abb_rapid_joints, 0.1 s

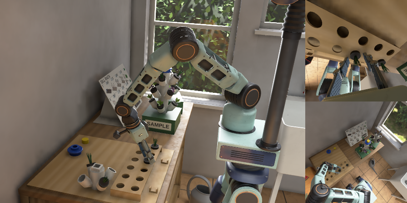R joints -43 50 -32 108 19 52 -39, 388 66 74, -31 -27 -91, 64 -76 0, 54. Torso joints 438. Base. Camera 128 1213 790, 20 -91 -36, -97 -23 5
MoveAbsJ [-43.0,50.3,-32.3,108.1,18.7,51.5,-39.0], vmax, fine, tool0;
g_MoveTo 54.3;
Set_torso [438.2];
Set_base [0.0,0.0,0.0];

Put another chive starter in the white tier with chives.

MoveAbsJ [-42.9,50.3,-32.2,108.5,18.8,51.0,-39.1], vmax, fine, tool0;
Set_base [0.0,-0.2,0.0];
